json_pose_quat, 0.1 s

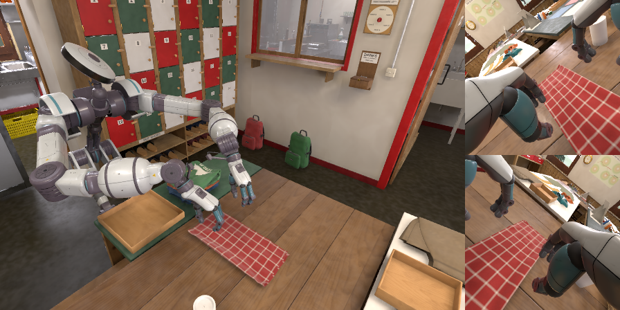R 975 -36 156, 6 2 -100, 97 25 6, 48, tips 21 24 153, 30 92 155, 5 93 154. L 975 156 156, 6 -1 -100, -97 23 -6, 49, tips 21 -24 153, 30 -93 155, 6 -93 155. Base. Camera 1525 -550 902, -56 66 -51, 76 65 2
{"right": {"position": [0.975, -0.036, 0.156], "rotation": [0.018, 0.612, 0.790, 0.024], "gripper": 0.048, "thumb": [0.021, 0.024, 0.153], "index": [0.030, 0.092, 0.155], "middle": [0.005, 0.093, 0.154]}, "left": {"position": [0.975, 0.156, 0.156], "rotation": [0.019, -0.620, 0.784, -0.024], "gripper": 0.049, "thumb": [0.021, -0.024, 0.153], "index": [0.030, -0.093, 0.155], "middle": [0.006, -0.093, 0.155]}, "base": [0.000, 0.000, 0.000]}

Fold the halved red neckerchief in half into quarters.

{"right": {"position": [1.003, -0.024, 0.126], "rotation": [0.015, 0.601, 0.799, 0.019], "thumb": [0.021, 0.023, 0.153], "index": [0.030, 0.093, 0.155]}, "left": {"position": [1.001, 0.151, 0.125], "rotation": [0.017, -0.613, 0.789, -0.020], "thumb": [0.021, -0.023, 0.153]}}
